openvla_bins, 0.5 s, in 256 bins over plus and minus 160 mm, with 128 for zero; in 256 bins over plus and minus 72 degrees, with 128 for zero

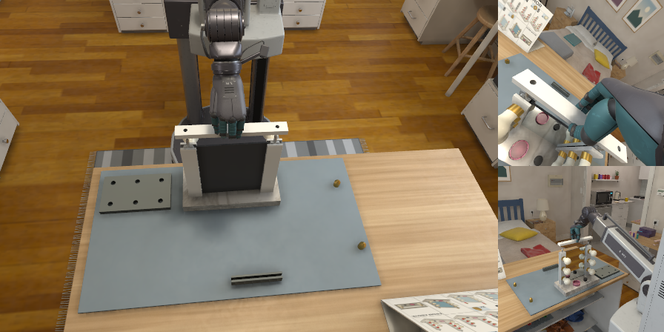R -33 -86 817, -5 55 83, 11 83 -54, 25, tips 16 22 122, 21 62 123, 4 62 123, -13 62 119, -28 57 108. Base. Camera 973, 5 -56 -83

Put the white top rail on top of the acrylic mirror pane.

128 132 134 128 128 128 28 128 128 128 128 128 128 128 128 128 128 128 128 128 128 128 128 128 128
